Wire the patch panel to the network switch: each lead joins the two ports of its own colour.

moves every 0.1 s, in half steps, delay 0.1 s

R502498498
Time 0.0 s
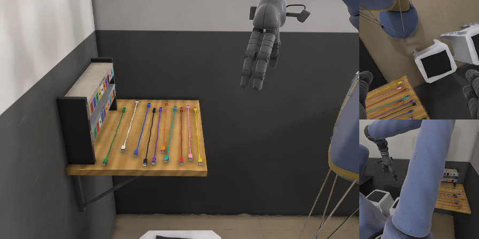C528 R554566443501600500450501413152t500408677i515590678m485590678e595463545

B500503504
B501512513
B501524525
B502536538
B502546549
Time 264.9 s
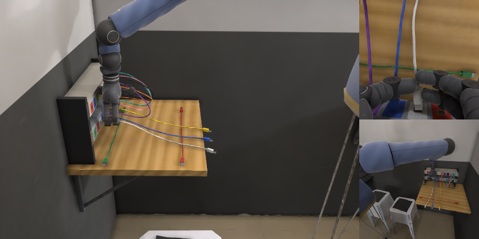C528 R434650526495600504502504400001t500486659i515503660m485514661e529510554

R494500497
R494498499
R496496500
R500496502500504500500
R500496496500510500500
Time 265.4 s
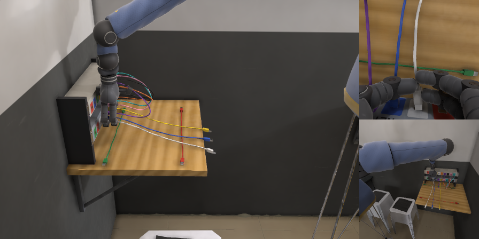C528 R432650526496600504502504400001t500486659i515503660m485514661e527511553

R497496490500516500500
R495496489500516500500
R493496491500512502500
R493496493500508502500t500504498m500495498
Rt500505498i500497498m500494498
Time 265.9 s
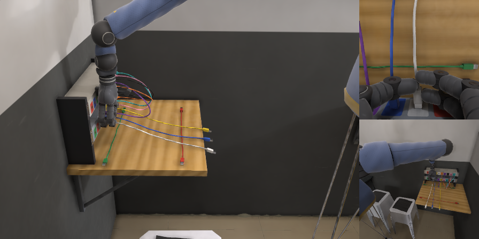C528 R431650525496600504490504401000t500486659i515503660m485514661e526512551

Rt500506497i500496498m500494497
Rm500493497
Rt500507496i500495497
hold
Rt500508495i500494496m500492496
R496496497500496500500t500514491i500490493m500487493
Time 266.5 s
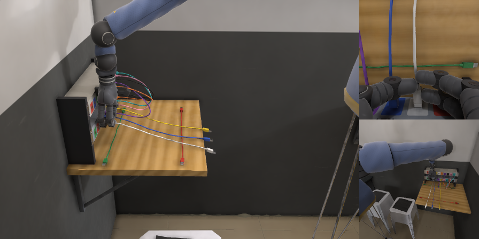C528 R431650525496600504490504401000t500486659i515503660m485514661e526513551

R492496497500494502500t500518488i500486491m500483491
R486496498500492504500
R480496498501492506500t500519488
R471498497501496508500i500486490m500483490
R463498496501498512500
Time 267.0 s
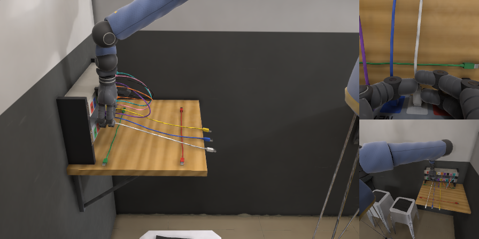C528 R430651525493600505495504400000t500487659i515503660m485513661e526513552

R463498494501504510500
R465496494499508504500
R473494493498510498500
R483494492500508496500
R489494493499502494500e486492482
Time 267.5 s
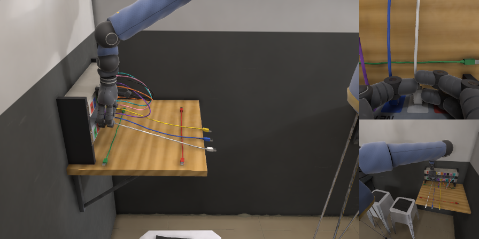C528 R430651525492600505488504401000t500487658i515502660m485514661e527514552

R495494495499494494500e486494484
R498492496500492496500
R500492496500496496500
hold
R499494494i500485490
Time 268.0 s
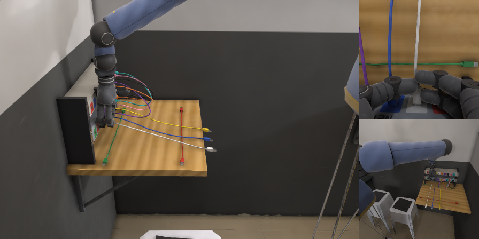C528 R430650524495600505492504400000t500487659i515503660m485513660e525512550

R499494494500498500500
hold
Rt500519487
R500496496500496500500
R500496498498494502500
R494496499
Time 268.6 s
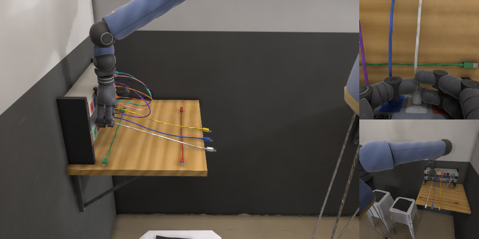C528 R430650525495600504494504400000t500487659i515503660m485513660e526512551

R488498497499498506500
R477498497499498510500
R468500498499498510500
R465498496501504508500
R467496494501508506500
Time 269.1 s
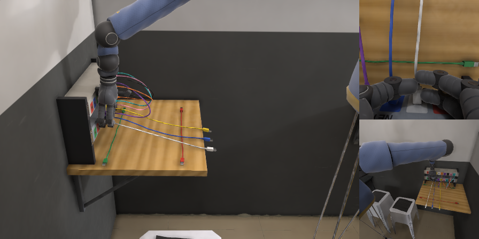C528 R430651525490599504493504400000t500487658i515503660m485513661e527513552

R475496495500506500500
R485494496499502494500
R492494497499500494500
R495494495499498494500
R500494496
